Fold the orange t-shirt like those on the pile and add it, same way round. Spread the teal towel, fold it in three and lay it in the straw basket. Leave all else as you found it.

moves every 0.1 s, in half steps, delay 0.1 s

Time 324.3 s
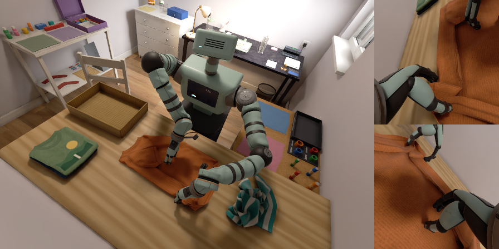C548 R506693363500600500452500412035t512516605i518563605m503563605e477597419 L527689316527596505594472520061t512497604i518424605m503424605e600651350

Rt501499500 L545496508e538508506
Rm501500501 L546496510
L545498508
L545498508
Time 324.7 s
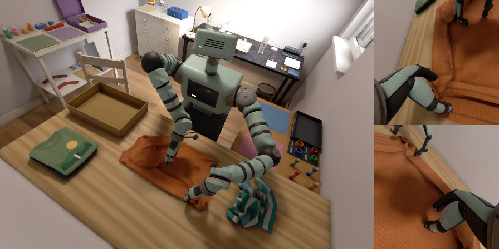C548 R506693363500600500452500412035t512516605i518563605m503563605e477597419 L537689317527596505594473520061t512497604i518423605m503423605e611652352

L545498508
Rm500501500 L545498508
L545498508
Rt501499499m499501500 L543498507
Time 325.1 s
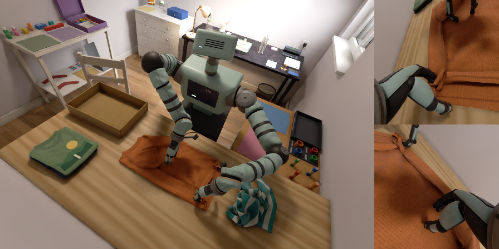C548 R506693363500600500452500412035t513515605i518563605m504563606e477597419 L547689319527596505594473519061t512497604i518423605m503423605e620651355

L546498504
L549496505m501500500
L548496503
L544496504i499501501
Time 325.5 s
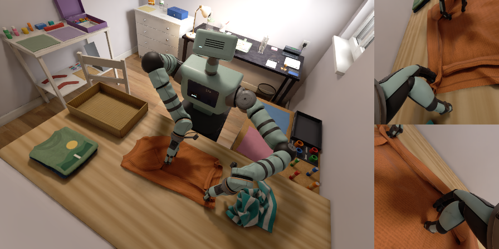C548 R506693363500600500452500412036t513515604i518563605m503563605e477597419 L559689319527596505594473520062t512497604i518423605m503423605e631649359

Rt500500501 L536492507
L529484511
L520472512
Rt499501500 L513464510
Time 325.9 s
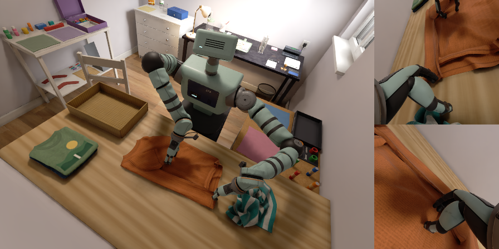C548 R506693363500600500452500412036t513515605i518563605m503563605e477597419 L567687321527596505594473519062t512498604i517424606m504423605e637645362

Ri500501501 L509468508
L505476506
L501484504
R498500504 L500492503
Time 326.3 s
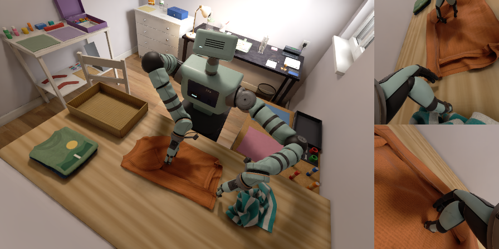C548 R506693363500600500452500412035t513516605i518563606m503563605e477597419 L569682322527596505594472519061t512498604i517424606m504423605e638642363

Ri500501500
hold
L498496504
Ri500501499 L494492515500502500500
L490486526
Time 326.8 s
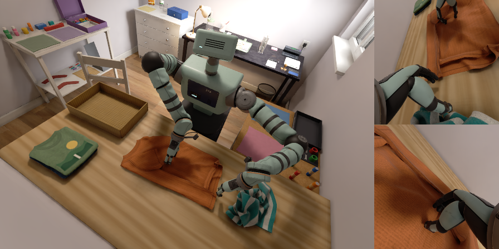C548 R506693363500600500452500412035t513516605i518563606m503564605e477597419 L569681322527596506594472519061t512498604i517424606m504423605e638642363

L484480538500502500500
L478478547
L478482550500502500500
Rm501500500 L481488550
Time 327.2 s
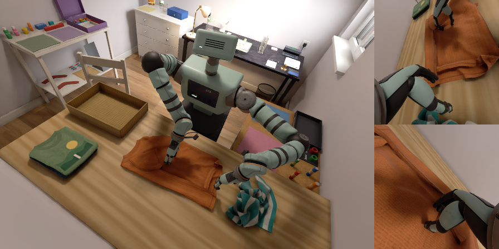C548 R506693363500600500452500412035t513516604i518564605m503564605e477597419 L566678329527596505594472518061t512498604i517424606m504423605e639640363

Rt499499500 L482490552500502500500
Ri501500501 L484492551
L485496549501502502500
L485498549
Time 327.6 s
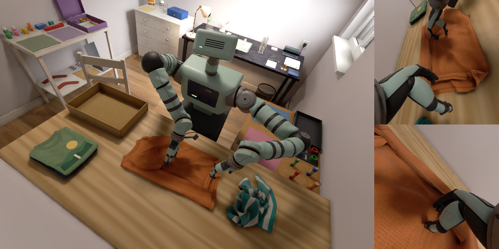C548 R506693363500600500452500412035t513516604i518564605m504563605e477597419 L562677340527596504595472517061t512498604i517424606m504423605e640638364

Rm499500500 L483504553
L485510555
Ri499500500 L487518555502502499500
L488524553
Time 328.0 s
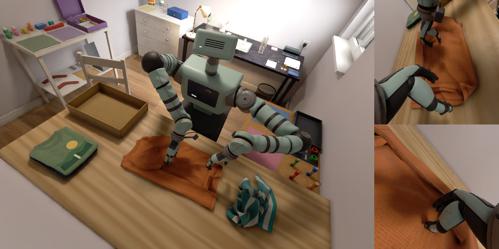C548 R506693363500600500452500412035t512515604i518563606m504563605e477597419 L558678352527596504595473516061t512498604i517424606m504423605e640638364

Rt500499500 L493528543500500500500
L501530534
Rt501500500i500500499 L510534523
L517534512
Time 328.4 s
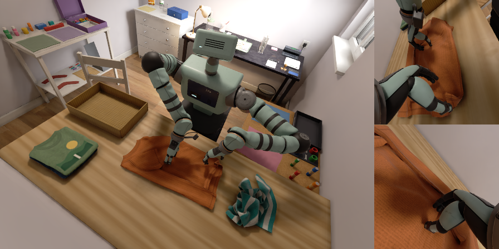C548 R506693363500600500452500412035t512515604i518563606m503563605e477597419 L557685361527596504595472516061t512498604i517424606m504423605e640640364

L530520509
L543506510
L553498512
L558496513
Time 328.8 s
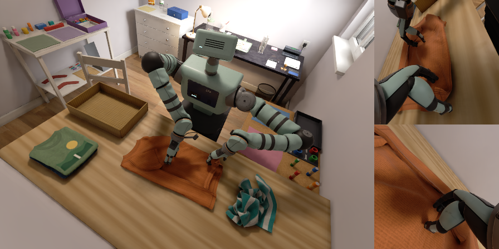C548 R506693363500600500452500412035t512515604i518563605m503563605e477597419 L564690363527596504595473516062t512498604i517424606m504423605e647638370

Ri500500501 L560498512i501500499
L560498512
L558496513
Ri500501500 L554496511m499500500
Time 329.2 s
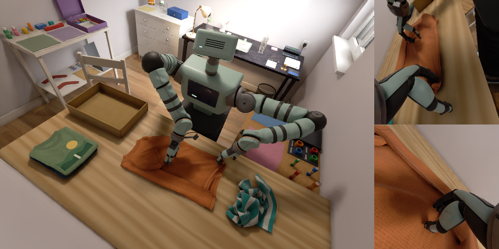C548 R506693363500600500452500412035t513515604i518563605m503563605e477597419 L577690366527596504595473516062t512498604i518424605m504423605e655619384

L545496506
L534492504
L522478503
L514464502
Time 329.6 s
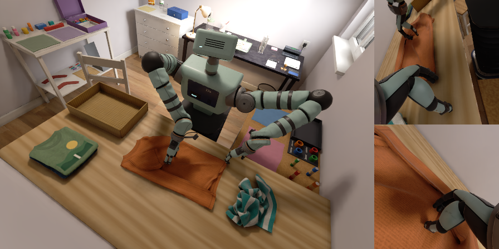C548 R506693363500600500452500412035t513515604i518563605m503563605e477597419 L588690367527596504595473516062t512498604i518424605m503423605e653602395

L507464502
L502472503
L500484503
Rm501499501
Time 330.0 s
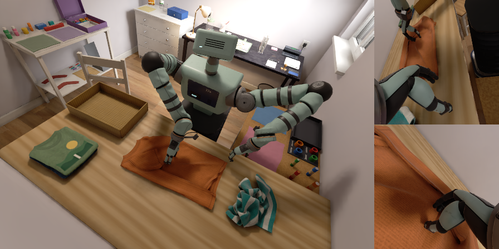C548 R506693363500600500452500412035t513515604i518563605m503563605e477597419 L590683367527596504595472516062t512498604i518424605m503423605e652597401

hold
hold
Ri501501500 L489490496500504500500
L479484489500508500500
Rm500501500 L466482483500512500500
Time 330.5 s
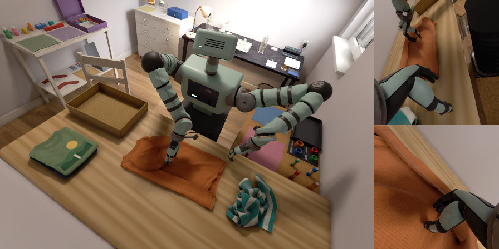C548 R506693363500600500452500412035t513515604i518563605m504563606e477597419 L589682366527596504595472514062t512498604i518424605m503423605e652598400

L457480478500514500500
L453482476500516500500
Rm499501500 L454484477500516500500
Ri500500501 L456486473498516501500
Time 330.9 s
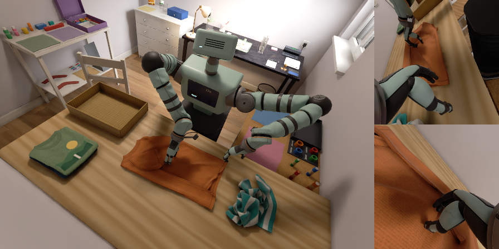C548 R506693363500600500452500412035t513515604i518563605m504563605e477597419 L580679361528596502596472504062t512498604i518424605m503423605e654611388

Ri499500501 L456490473498516501500e476620427
Rt499500500 L455492474500516500500
L455494474499516498500
Ri500501500 L455496474497516500500
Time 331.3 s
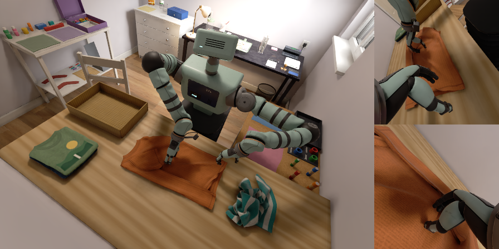C548 R506693363500600500452500412035t513515604i518563606m503563605e477597419 L569677354527596498596473491062t512498604i518424605m503423605e646638369

L455498472498516501500
L451504467500514500500
Ri500501499 L449510464500514500500
L449514464498514501500
